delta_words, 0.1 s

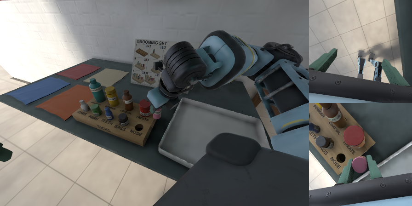R 9 276 286, -26 91 32, 77 -1 64, 31. L -363 222 55, 0 100 0, 81 0 58, 110. Base. Head -35 41. Camera 403, 0 66 75, 100 0 0

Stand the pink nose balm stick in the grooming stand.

R left 19 down 5 near 20 tipnear 1 cw 1 close 4 L right 0 B500500500 E501500
